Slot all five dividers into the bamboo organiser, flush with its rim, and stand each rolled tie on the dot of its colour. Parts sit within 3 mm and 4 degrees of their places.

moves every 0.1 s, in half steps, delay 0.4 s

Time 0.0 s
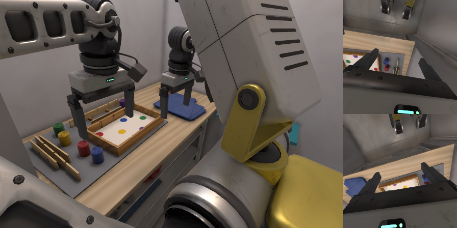C531 R507576381500600500438500422110e564533423 L466565339500600500438500422110e447514270

hold
B499500497
B496500488
B492500475
B488500463
L502500502 B485501453
R502500500 B482501444
R502500500 B479501436
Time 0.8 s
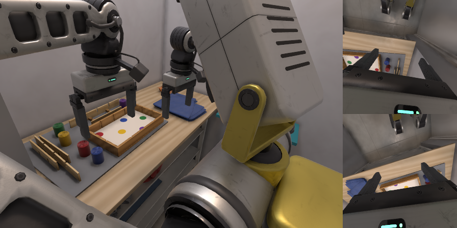C531 R511576382500600500435500424110e570533421 L468565341500600500435500424110e447514272

B477501430
B476502426
B475502425
R500500500 L500500500 B475502425
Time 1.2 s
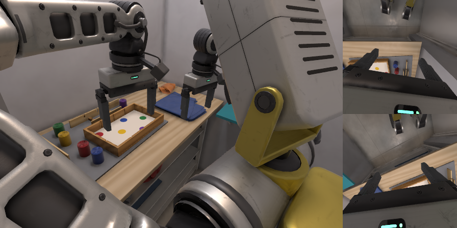C531 R530576381500600500423500436110e595534410 L481565348500600500423500436110e449514284

B476502426
B478501430
B480501437
B482501445
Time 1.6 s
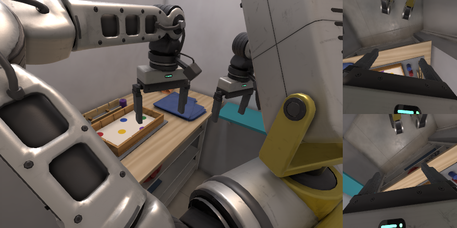C531 R555576374500600500411500455110e625534388 L501565353500600500411500455110e454514299

B485501453
R498500500 L498500498 B488501464
L498500500 B492500476
B496500488
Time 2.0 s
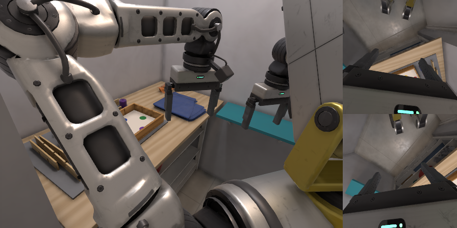C531 R576576365500600500404500474110e647534364 L518565355500600500404500474110e461514310

R498500500 L498500500 B502500495
B511500496
B521500492
B532499486
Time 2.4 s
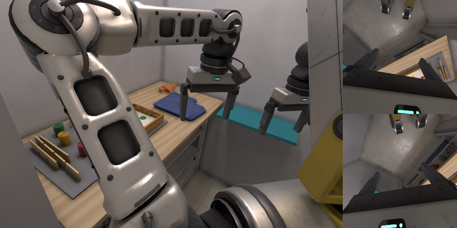C531 R583576359500600500402500481110e654534353 L525565354500600500402500482110e465514314

B541499482
B549499478
B555499475
B560499473
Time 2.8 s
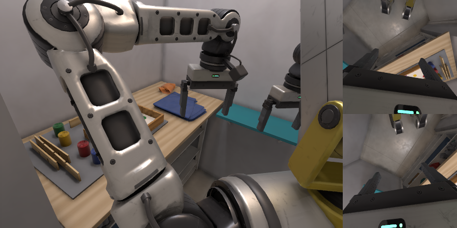C531 R583576367500600500401500484110e654533359 L525565363500600500401500484110e464514325

B564498472
L500500502 B566498471
B567498471
B565498471
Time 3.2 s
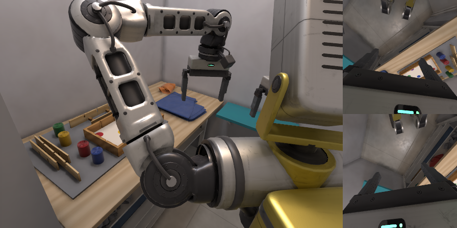C531 R586576388500600500400500491110e656533375 L528565389500600500400500491110e464514355

B562498472
B557499474
B551499477
L500500498 B544499481
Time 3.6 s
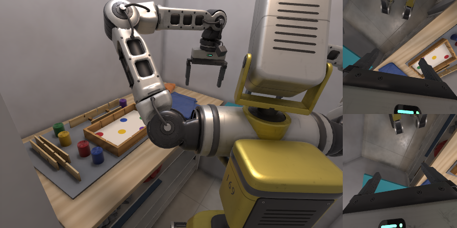C531 R592576415500600500400500500110e661534395 L534565421500600500400500500110e467514393

B535499485
B525500489
B515500493
hold
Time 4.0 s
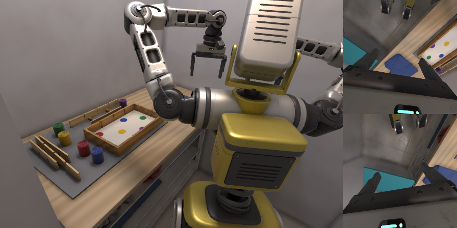C531 R599576435500600500400500507110e665534411 L541565445500600500400500507110e473514422

hold
hold
hold
hold
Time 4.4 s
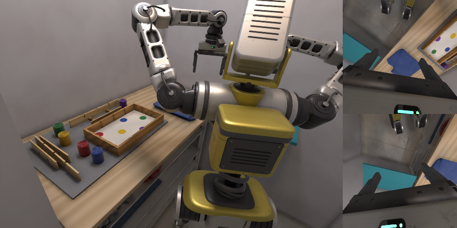C531 R601576442500600500400500510110e667534416 L543565453500600500400500510110e475514431

hold
hold
hold
Le497516515
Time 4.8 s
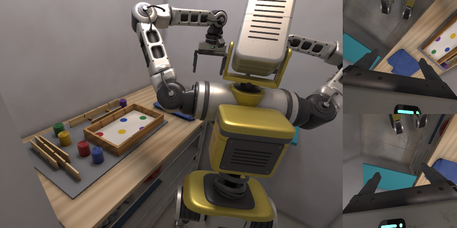C531 R601576441500600500400500510110e667534415 L543565452500600500400500510110e475514431

Le494530528
Le495534532
Le497534531
L489504496500498500460e488530519
L467512491500496500460
L437520483500492500460
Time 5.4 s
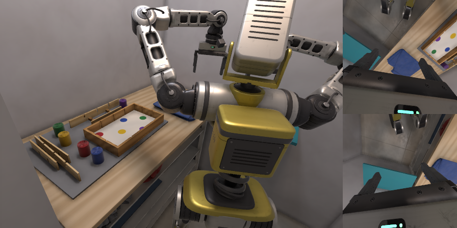C531 R601576441500600500400500510110e667534415 L543565453500600500400500510110e474519436

L411528479500488500460
L396534474500486500460
L389538471498484500480e402552438
L385538470498484500500
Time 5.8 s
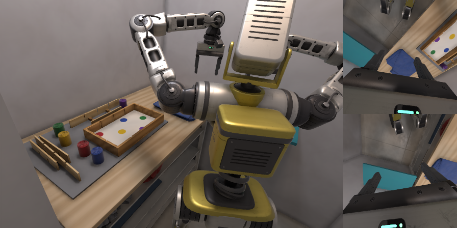C531 R601576441500600500400500510110e667534415 L538566451500600500400500507070e466525436

L385536470500484502500
L385536470500484502500
L385536472500484502500
L409530477498488500500
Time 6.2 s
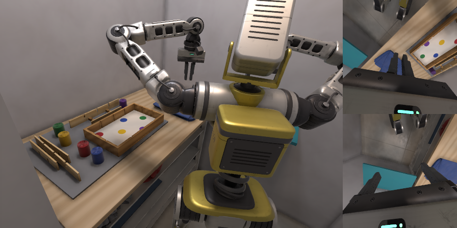C531 R601576442500600500400500510110e667533415 L515574446501600500400501496012e445537423

L450516487498494500500
L480506494
L489504496500498502500
L487504497
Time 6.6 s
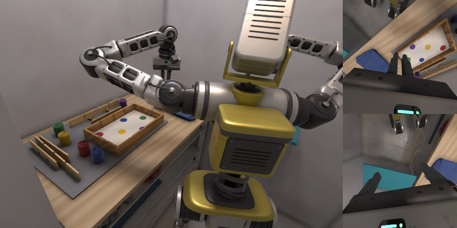C531 R601576441500600500400500510110e667533415 L491582440501600501401501484012e431556405

L485502499500498502500
L487502499
L489504496500498500500
L487504495
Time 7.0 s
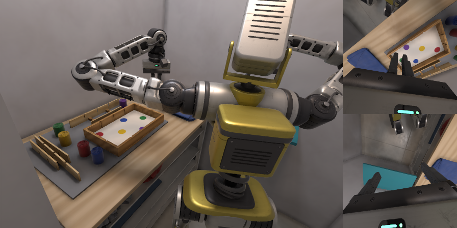C531 R601576441500600500400500510110e667533415 L485584438500600500402501482012e430559402

L487504497500498500500
L487504499
L489506498500498500500
L489506496
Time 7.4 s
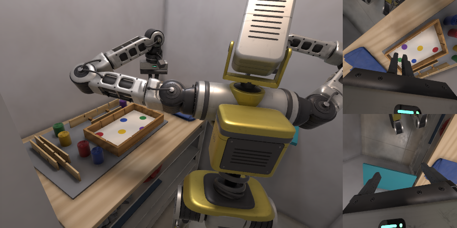C531 R601576441500600500400500510110e667533415 L483585437500600500402500480012e429562399

L487504497500498500500
L485502497e499508488
L485504497500498500500e499508488
Re500500498 L487504495e498496480
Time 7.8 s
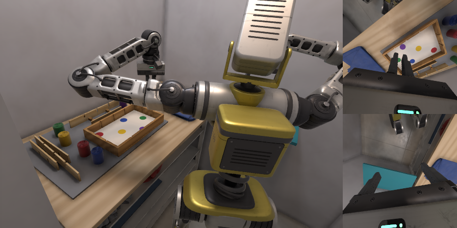C531 R601576441500600500400500510110e667533415 L480586437500600500402500479012e429564397

L484506493500496500500
L453516482498492500500
L411530468500484500500e502510381
Re500498498 L392538456500480500500e516494351
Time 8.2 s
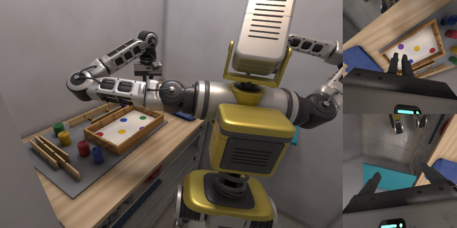C531 R601576441500600500400500510110e667533415 L477587436500600501403500478012e429566394

L393540452500478500500e535466351
L398540447500478502500e549450368
L399540442500476502500e553454390
L400542438500474502500
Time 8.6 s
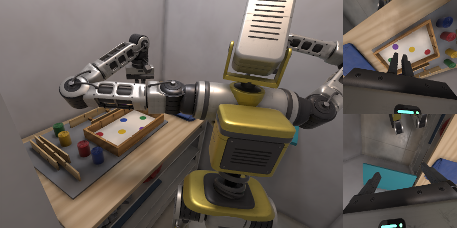C531 R601576442500600500400500510110e667533415 L463592431501600500405501469012e430566371

L404544435500474502500
L405544433500474500500
L407544430500472500500
L407544432500472500500e522516471
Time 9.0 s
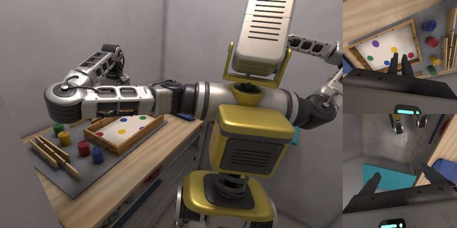C531 R601576441500600500400500510110e667533415 L441600420500600500412500453012e440557346

L409542432500472500500e513520483
L409544432498472502500
L409544432498472502500
L422550444500478500500
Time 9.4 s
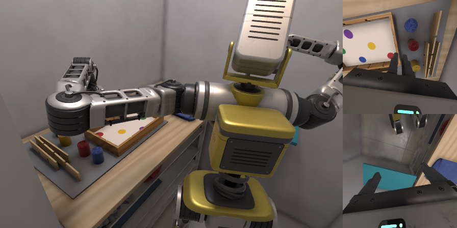C531 R601576441500600500400500510110e667533415 L420610405500600500423501436012e447559337

L442556460500484500500
L467552479500490502500e492522508
L489544494e497522503
L498526502e497514503
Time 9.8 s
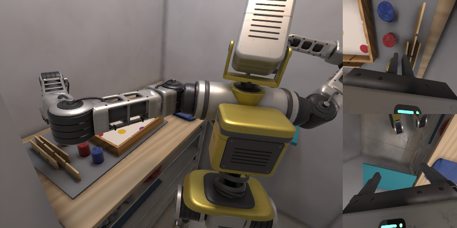C531 R601576441500600500400500510110e667533415 L400620389500600500438500422012e447562336

hold
L500502502
hold
hold
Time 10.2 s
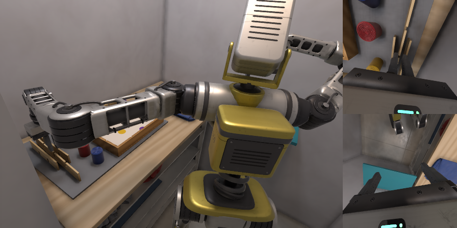C531 R601576441500600500400500510110e667533415 L394630385500600500443500418012e447566337

L500504500
L498510498
L498518500
L500526500500500498500
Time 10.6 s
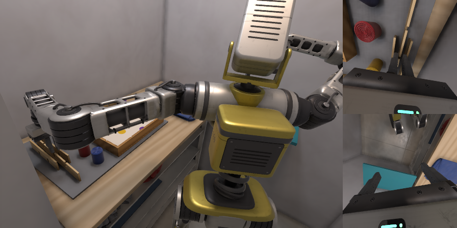C531 R601576441500600500400500510110e667533415 L393631385500600500443500418012e447566337

L500528500
L500528500
L500528500
L500526500
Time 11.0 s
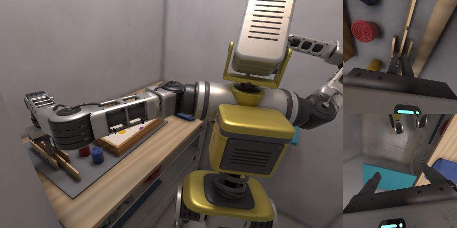C531 R601576441500600500400500510110e667533415 L393634385500600500443500418012e446567338

L500518500
hold
hold
L500500500500500500488
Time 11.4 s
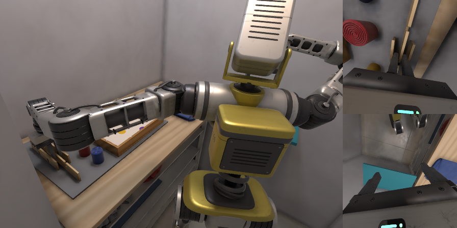C531 R601576441500600500400500510110e667533415 L393640385501600500443500418012e445569339

hold
hold
hold
hold
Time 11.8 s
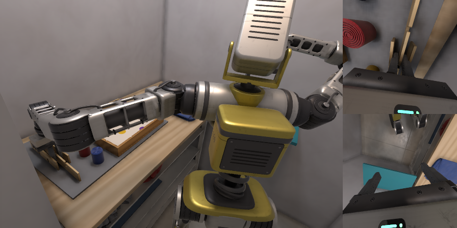C531 R601576441500600500400500510110e667533415 L393642385500600500443500418012e445569339

hold
L500474502e502496498
L500444502e503486495
Re500500500 L502412502500498500500e507470492
L512398510500490500500e505464495
L542426540500470500500e503472497
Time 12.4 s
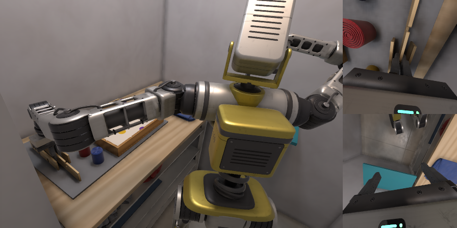C531 R601576441500600500400500510110e667533415 L393640385500600500443500418005e445569338

L570466568500450500500e498486502
L584490582500440500500
L586498583500438500500
L588502583500436500500
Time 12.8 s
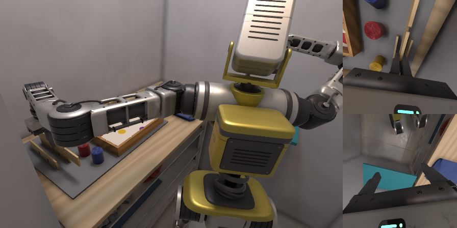C531 R601576441500600500400500510110e667533415 L397621389500600500452500412005e447562337

L588502585502436500500e474500532
L586500583502436500500e468504548
L586500583500436500500e462502560
L588500583500436500500e460502568
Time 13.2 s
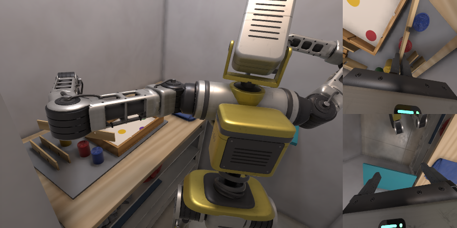C531 R601576441500600500400500510110e667533415 L416620407499600499496499400005e444560341

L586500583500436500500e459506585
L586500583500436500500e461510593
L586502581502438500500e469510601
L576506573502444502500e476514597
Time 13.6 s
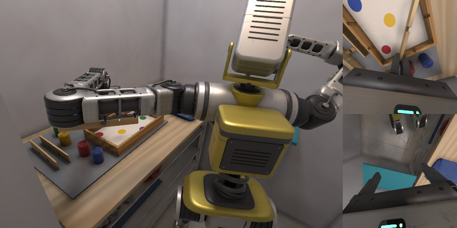C531 R601576441500600500400500510110e667533415 L435620425499600499543500410005e436561354

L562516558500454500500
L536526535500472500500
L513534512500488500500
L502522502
